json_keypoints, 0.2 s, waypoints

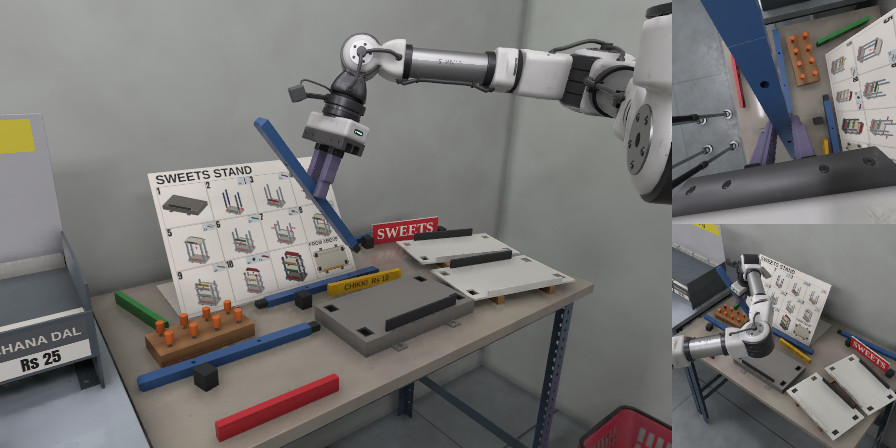R 738 77 276, 4 37 -93, 100 2 5, 21. Base. Camera 101 484 457, 78 -55 -31, -57 -82 1
{"arm": {"points": [733.3, 32.5, 387.4, 717.5, 76.0, 274.7, 758.6, 77.0, 276.9]}, "base": [0.0, 0.0, 0.000]}

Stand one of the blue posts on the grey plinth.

{"arm": {"points": [751.6, -47.9, 368.7, 738.1, 27.7, 275.1, 770.2, 27.9, 276.1]}, "base": [0.1, -0.4, 0.000]}
